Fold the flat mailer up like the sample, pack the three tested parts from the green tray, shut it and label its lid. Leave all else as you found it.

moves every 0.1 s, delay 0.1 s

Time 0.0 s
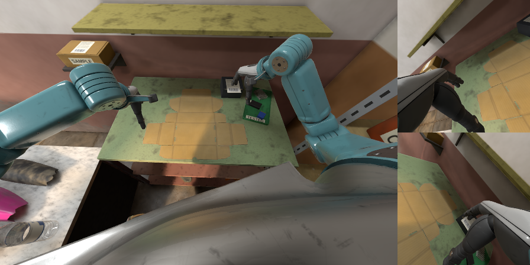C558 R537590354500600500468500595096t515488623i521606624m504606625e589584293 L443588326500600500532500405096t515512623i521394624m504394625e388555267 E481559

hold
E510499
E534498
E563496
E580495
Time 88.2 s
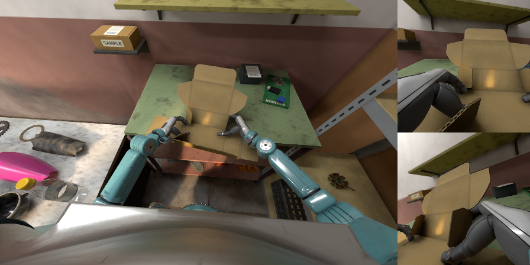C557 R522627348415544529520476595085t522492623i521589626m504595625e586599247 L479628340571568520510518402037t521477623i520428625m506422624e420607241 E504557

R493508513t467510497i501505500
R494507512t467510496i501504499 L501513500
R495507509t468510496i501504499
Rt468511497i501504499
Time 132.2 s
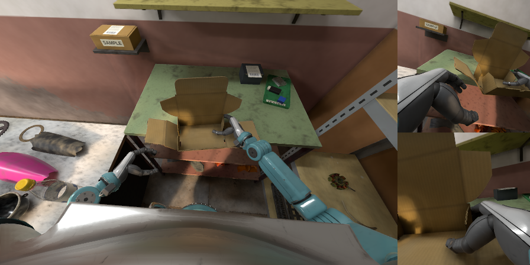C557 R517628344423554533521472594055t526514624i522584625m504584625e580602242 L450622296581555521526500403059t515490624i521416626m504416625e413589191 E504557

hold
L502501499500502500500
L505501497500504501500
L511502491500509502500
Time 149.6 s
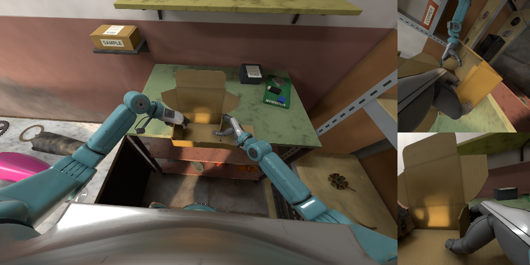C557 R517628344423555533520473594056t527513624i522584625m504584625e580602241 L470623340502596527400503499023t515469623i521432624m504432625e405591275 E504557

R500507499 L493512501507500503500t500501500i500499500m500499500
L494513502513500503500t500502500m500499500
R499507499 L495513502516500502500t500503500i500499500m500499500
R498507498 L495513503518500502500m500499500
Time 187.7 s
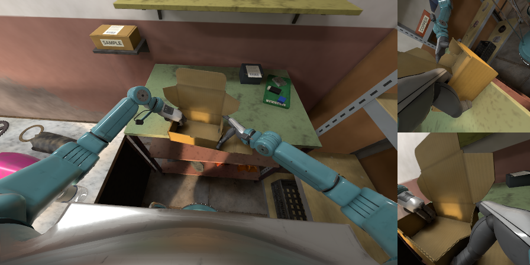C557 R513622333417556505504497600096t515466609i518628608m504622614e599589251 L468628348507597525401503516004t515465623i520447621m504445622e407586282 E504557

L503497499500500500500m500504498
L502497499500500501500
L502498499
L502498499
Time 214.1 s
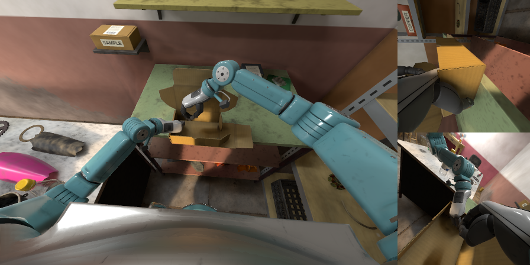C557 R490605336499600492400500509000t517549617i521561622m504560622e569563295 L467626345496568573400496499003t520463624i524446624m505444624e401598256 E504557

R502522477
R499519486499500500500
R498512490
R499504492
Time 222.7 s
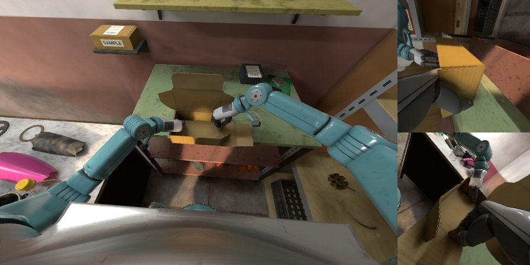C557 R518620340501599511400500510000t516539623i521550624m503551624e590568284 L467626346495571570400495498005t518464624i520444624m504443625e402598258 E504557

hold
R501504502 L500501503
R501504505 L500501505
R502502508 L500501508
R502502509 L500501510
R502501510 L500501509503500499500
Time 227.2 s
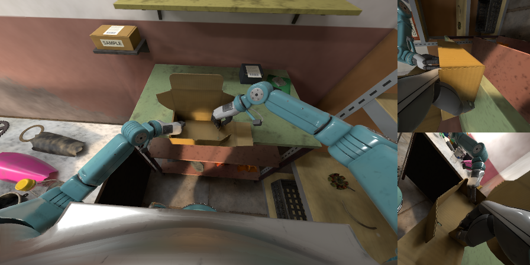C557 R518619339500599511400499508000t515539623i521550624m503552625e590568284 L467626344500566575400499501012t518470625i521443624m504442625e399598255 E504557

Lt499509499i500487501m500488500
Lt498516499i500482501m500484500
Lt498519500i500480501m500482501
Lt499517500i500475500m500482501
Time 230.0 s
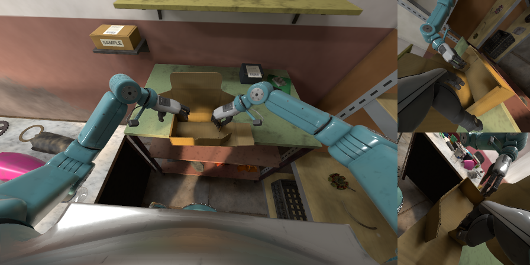C557 R518619339500599510400500508000t515539623i521550625m503552625e591568283 L470606338497598521402502479088t515505624i521401625m504402625e407590278 E504557

L518497497491484498500
L517499499493483497500
L516500499494482496500
L515502499494483496500
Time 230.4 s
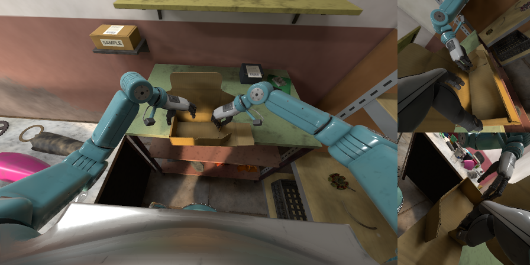C557 R518619339500599510400500508000t515539623i521550625m503552625e591568283 L478605336498600508411502455088t515505624i521401625m504402625e414592279 E504557

L512507500495487498500
L509515500496490498500
L505527500
L502536501500498500500
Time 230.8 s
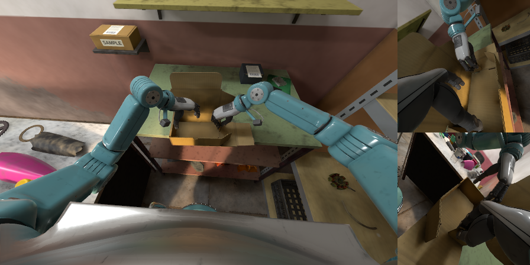C557 R518619339500599510400500508000t515539623i521550625m503552625e591568283 L483609336501600501421501439088t515505624i521401625m504402625e418595276 E504557

L500538503
L500536503
L499529502
L499521500
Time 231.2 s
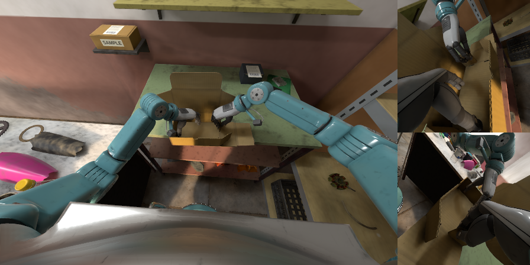C557 R518619339500599510400499508000t515539623i521550625m504552625e591568283 L483623337501600501421501439088t515505624i521401625m504402625e418598272 E504557

L498515499
L497514498
L497515498
L496516498m499498500
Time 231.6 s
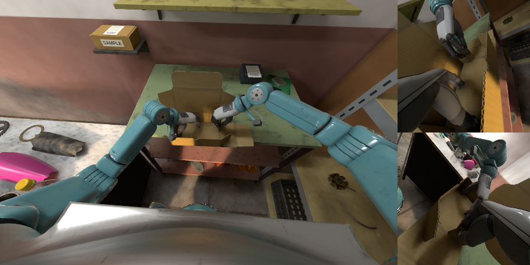C557 R518620339500599510400499508000t515539623i521550625m503552625e590568284 L483628338501600502421502439088t515506624i521401625m505403625e418598271 E504557

hold
Lt500498501m499497501
Lm499497501
Lt499498501m499496501
Rt503525489i499482491m501490495 Lm498496501
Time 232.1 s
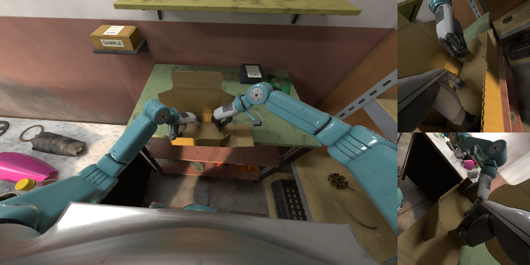C557 R518620339500599510400499508000t515539623i521550625m504552625e590568284 L483628338501600502421501439088t515505625i521401625m505403625e418598271 E504557

Rt501509497i500494497m501497498 Lt499498500
Rt500499500i500501500m500501500
Rt500499500 Lm498495501
Rt500499500i500502500m500502500
Rt500499500i500502500m500502500 Lm498495501
Rt500495500i500507500m500507500 Lm498495501
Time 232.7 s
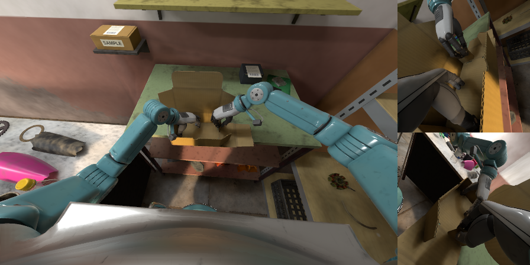C557 R518619339500599510400499508002t514536624i521552625m503554625e590568284 L483628337501600502421502439088t515505624i521401625m504403625e418598271 E504557

Rt500489500i500513500m500512500
Rt500485500i500517500m500515499 Lm498495501
Rt501482501i500519501m500516500
Rt501482500i500519500m500518500
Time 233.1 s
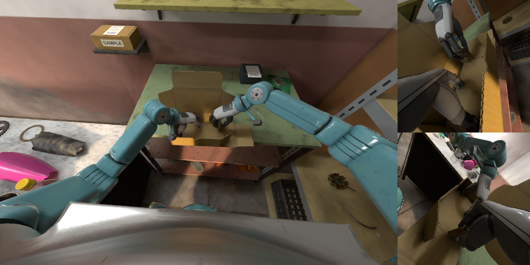C557 R518619339500599510400500508029t514524624i521568625m503568625e590568284 L483628337501600502421502439088t515505624i521401625m504403625e418598271 E504557

Rt500481500i500519500m501519500 Lm498494501
Rt500488500
hold
Rm500503500
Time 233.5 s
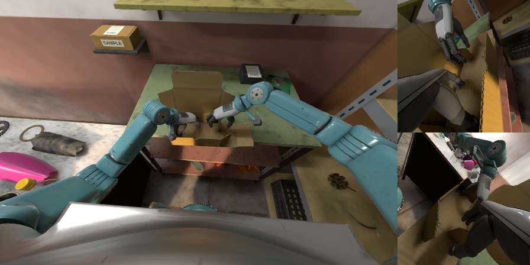C557 R518619339500599510400500508067t515505624i521587625m504587625e590568284 L483628337501600502421502439088t515505624i521401625m504403625e418598271 E504557

Lt500498501
Lm499496501
hold
R500500501 Li500501500m500497500
R501498500 Lt500494501i500505501m501501500
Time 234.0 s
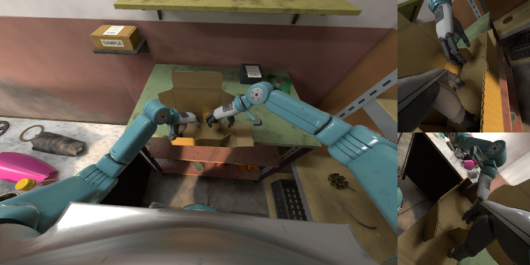C557 R518619339500599510400500508071t515503625i521589625m504590625e590568284 L483628338501600502421502439090t515505625i521401625m503399626e418598271 E504557

R502496500 Lt500488501i499508501m501504500
R504492499499502500500 Lt500483502i499510502m501506501
R506487498498505501500 Lt500484502m500506501
R507482498496509503500 Lt500486502i500505501
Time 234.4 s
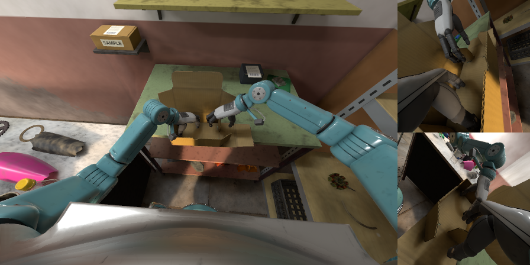C557 R519617339500600510400500509071t515503625i521589625m504590625e592567284 L483628338501600502421501439087t516504625i521406626m504398625e418598271 E504557

R508480500494513504500 Lt500487501
R511481501493516505500 Lt500485501i500505500
R514483500492516507500 Lt500486501
R517486498492516508500 Lt500487501i500504500m500504500
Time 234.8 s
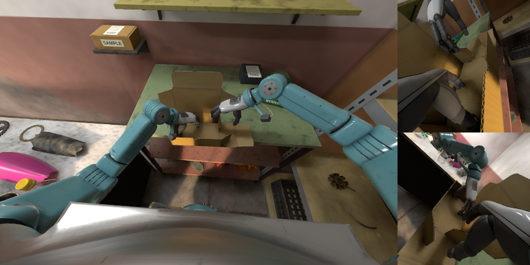C557 R523609338496600503404495526071t515503625i521589625m504590625e597565281 L483628338501600502421502439086t516504625i521407626m504400625e418598271 E504557

R520490497492516508500 Lt499489501i500502500
R521492498493516508500 Lt499492501i500500501m500503500
R520493500493515507500 Lt499494501i500499500
R516495509494513506500 Lt499496501i500498500
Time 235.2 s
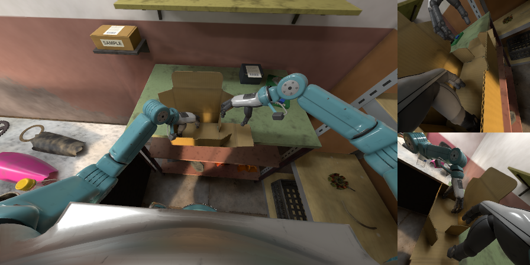C557 R531603336482598494415488552071t515503625i521589625m504590625e607564272 L483628338501600502421502439085t516504624i521407626m504401625e418598271 E504557

R511498517495511505500
R506500518496508504500 Lt500498500i500497499m500500501
R504501513496507503500
R503503500495509504500
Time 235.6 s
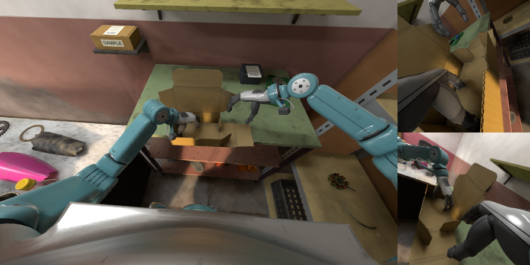C557 R535602341474596490425487564071t515503625i521589625m505590625e607564273 L483628338501600501421502439086t516504624i521406626m504402625e418598271 E504557

R502505488493513505500 Lt499498501i500498500
R502506481492515505500e515497481 Lt499498501
R501506481491515506500m499500501 Lm500499500
R500507485491515507500
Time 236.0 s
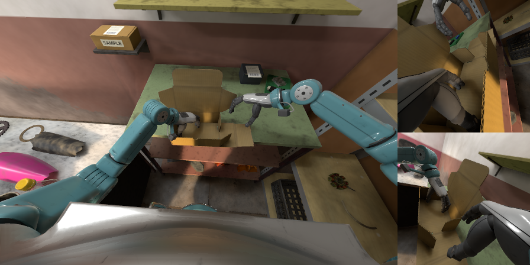C557 R536603336467593487437488577071t515503625i521589625m504590625e610564267 L483628338501600502421502439087t516505624i521403626m504403625e418598271 E504557

R499508491492516508500
R498508496492516508500
R498508498493516508500m501500499
R497509499493516508500
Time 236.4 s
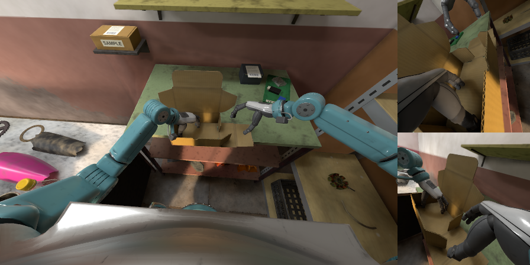C557 R535606331452586485460493592071t515503625i521589625m503590626e614565260 L483628338500600501421501439087t516505624i521403626m504403624e418598271 E504557

R497510499493516509500
R498511499494516509500 Lt499499500
R498512498495516508500
R499516497497517508500
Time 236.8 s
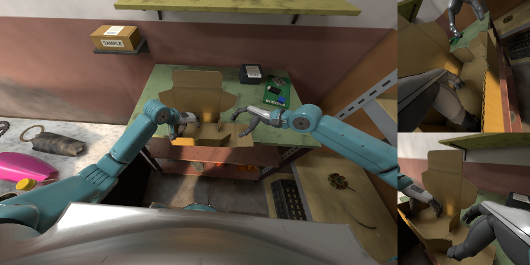C557 R534610330438578491484498599071t515504625i521589625m504590625e615569255 L483628338500600501421501439088t516505624i521403626m504403624e418598271 E504557

R500521497498517509500
R501524497499517508500
R499524499500517507500
R493518506500514505500
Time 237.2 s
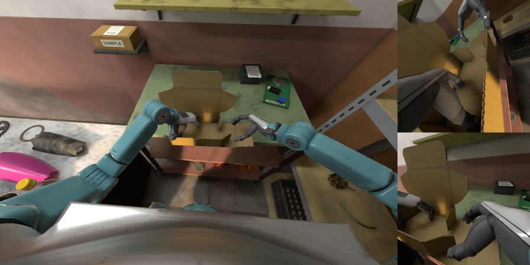C557 R534618329429570506508500600071t515504625i521589625m504590625e611579245 L483628338500600501421501439088t516505624i521403626m504403624e418598271 E504557

R486512513500509503500
R476507513500500501500
R469504509500493500500
R466501505500490500500
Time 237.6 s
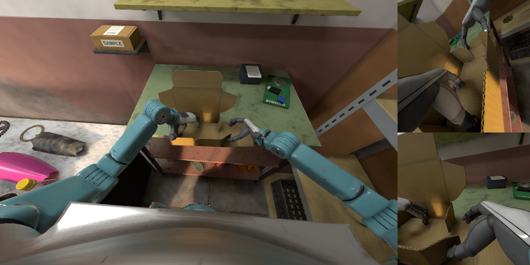C557 R528622333427567512517501598071t515504625i521589625m504590625e604586246 L483628338500600501421501439088t516505624i521403626m504403624e418598271 E504557

R465501502500491500500
R468501501500495500500
R472501501500498500500t503499500i501500500e484509510
R482501501
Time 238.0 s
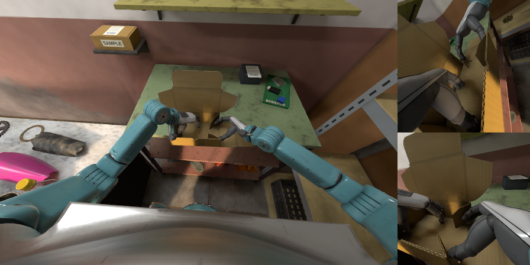C557 R513622334426567504506500600070t514505625i520589625m504590625e596589255 L483628338500600502421501439088t516505624i521403626m504403624e418598271 E504557

R492500501t503499499
R497500501
Rt502498499
R499501501t501497500
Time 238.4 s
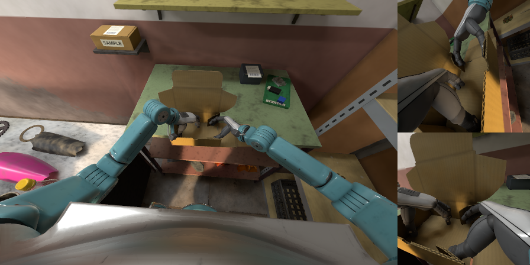C557 R510622334426567504505500600069t516505624i521589625m504590625e595590255 L483628338500600502421501439088t516505624i521403626m504403624e418598271 E504557

hold
R502501501m500500501
R506501501
R517501500
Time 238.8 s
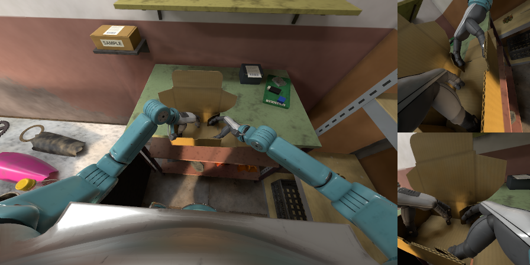C557 R510622334426567504505500600071t516504624i521589625m504589625e596589255 L483628338500600501421501439088t516505624i521403626m504403624e418598271 E504557

R529501498t499498500
R539500496
R541499494
R530500495t499501500m500500499
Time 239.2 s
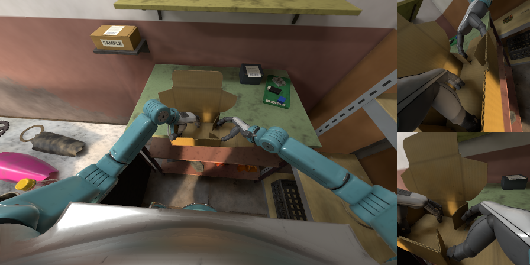C557 R523622332426567504505500600072t516502624i521589625m504590626e607582251 L483628338500600501421501439088t516505624i521403626m504403624e418598271 E504557

R516500497
R506500500
hold
hold
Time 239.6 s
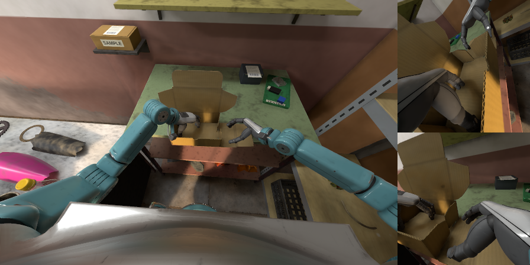C557 R530622330426567504505500600072t515503624i521589625m504590625e610579249 L483628338500600501421501439088t516505624i521403626m504403624e418598271 E504557

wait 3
R499501502
hold
hold
R499501501
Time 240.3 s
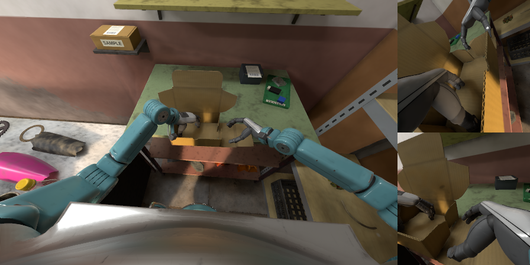C557 R530622331426567504505500600071t515503624i521589625m504590625e610579249 L483628338500600501421501439088t516505624i521403626m504403624e418598271 E504557

hold
Rt500504500i500496500m500497500
R499498501500500499500t500506500i500494500m500495500
R499494502500500496500t500506500i500495500m500495500
R497486502499500491500t500510500i500494500
R494478503499500485500t500502500i500499500
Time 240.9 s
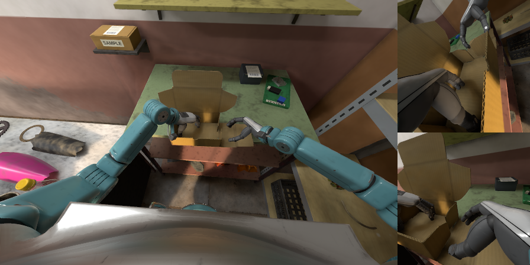C557 R529619331430571504505500600059t515510624i521583625m504585625e609579250 L483628338500600501421501439088t516505624i521403626m504403624e418598271 E504557

R489476503499500482500i500501500
R484477503499500481500
R477481503498500481500e478500536
R472486503498500482500
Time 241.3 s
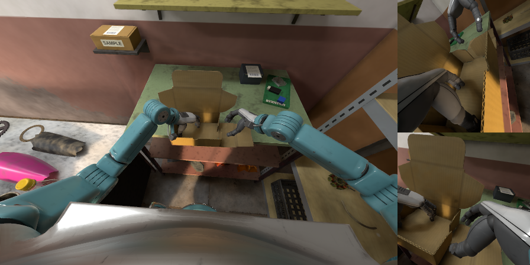C557 R523610332452587502506500600059t515510624i521584625m504584625e603579262 L483628338500600502421501439088t516505624i521403626m504403624e418598271 E504557

R465494502499500485500
R463503501499500488500
R472513502499500492500
R484520502500499496500
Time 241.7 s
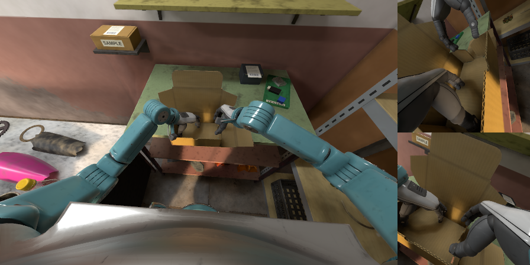C557 R511610332468595501506501600059t515510624i521584625m504584625e588582274 L483628338500600501421501439088t516505624i521403626m504403624e418598271 E504557

R498518502
R506511501500500500500
R509505501
R507501501
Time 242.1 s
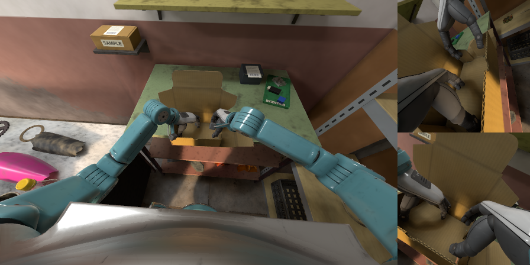C557 R511615332469595501505500600059t515510624i521584625m504584625e588584272 L483628338500600502421501439088t516505624i521403626m504403624e418598271 E504557

R503496501
R500490501
R502482503501499502500e507492504
R508478505503498506500e516489499
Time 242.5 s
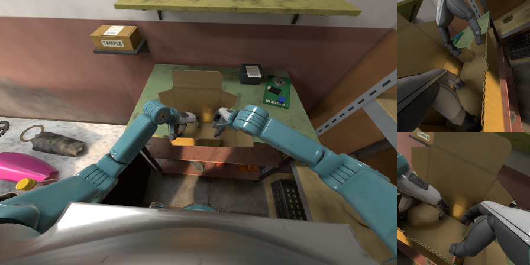C557 R512612332468595502505500600059t515510624i521584625m504584625e589583272 L483628338500600502421501439088t516505624i521403626m504403624e418598271 E504557

R518482508505496510500
R526488511506495513500
R526493515505496512500
R521495518504497508500
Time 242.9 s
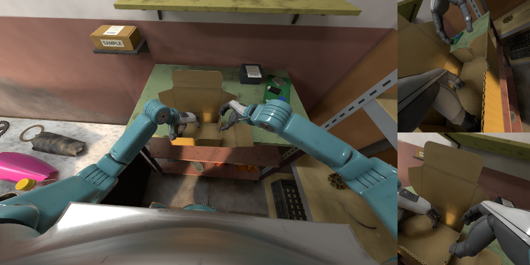C557 R521604337453588507499492600059t515510624i521584625m504584625e602577266 L483628338500600502421501439088t516505624i521403626m504403624e418598271 E504557

R513497518502499504500
R509500512500500503500
R507504493498502505500
R509509475496505507500
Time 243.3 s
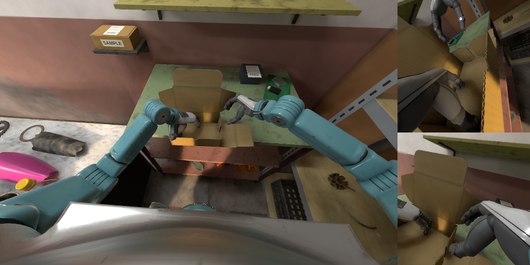C557 R526603341448585508499490600059t515510624i521584625m504584625e604575265 L483628338500600501421501439088t516505624i521403626m504403624e418598271 E504557

R513516466495506509500
R516522467495506509500
R512519477496504506500
R506512489498502503500
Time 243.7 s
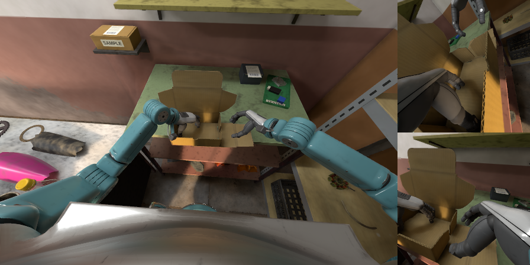C557 R531610326438578507508498600059t515510624i521584625m504584625e612576248 L483628338500600502421501439088t516505624i521403626m504403624e418598271 E504557

R502506498
hold
hold
hold
Re498503498
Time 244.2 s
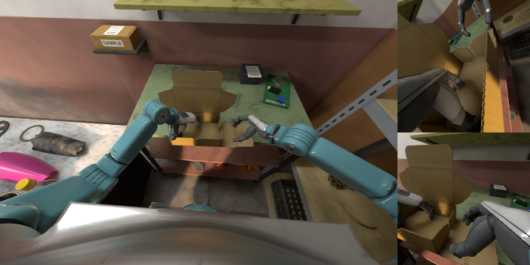C557 R532612325438578507509498600059t515510624i521584625m504584625e613576247 L483628338500600502421501439088t516505624i521403626m504403624e418598271 E504557

Re492513493
Re486523488
Re481527485
Re477528485
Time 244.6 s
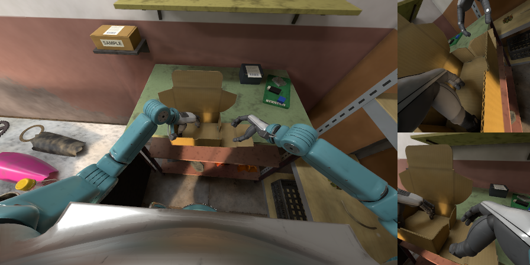C557 R532612325437578507509498600059t515510624i521584625m504584625e607584243 L483628338500600501421501439088t516505624i521403626m504403624e418598271 E504557

Re473528485
R499501501e469528486
Re466527487
Re463526489
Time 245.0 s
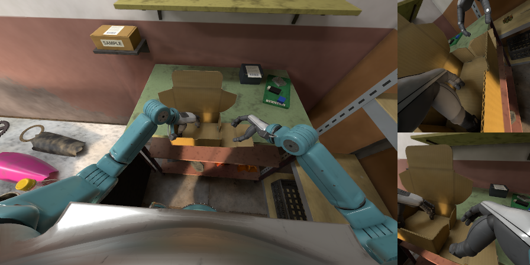C557 R532612325437578507509498600059t515510624i521584625m504584625e599593238 L483628338500600502421501439088t516505624i521403626m504403624e418598271 E504557

R500501501500500500500e459524490
Re465517493
hold
hold
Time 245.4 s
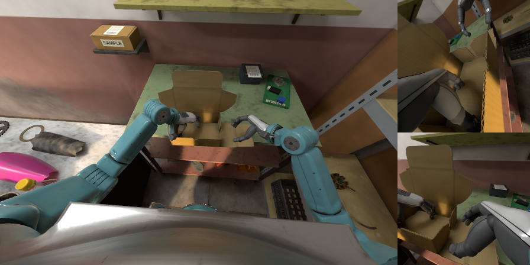C557 R532612325437577507509498600059t515510624i521584625m504584625e583602234 L483628338500600501421501439088t516505624i521403626m504403624e418598271 E504557

R501502498500500501500
R504504493500502503500
R511509481501505508500
R518514470502508512500
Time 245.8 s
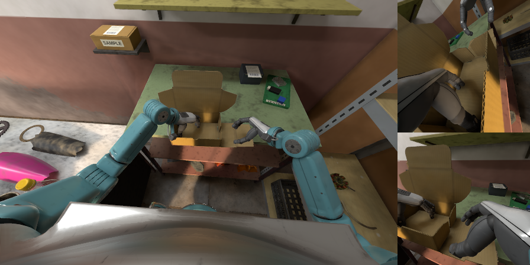C557 R533613323435575509511498599059t515510624i521584625m504584625e582603231 L483628338500600501421501439088t516505624i521403626m504403624e418598271 E504557

R521518464503509514500e500491434
R520519464503509515500e499485437
R518520469503510516500
R516522474503510516500
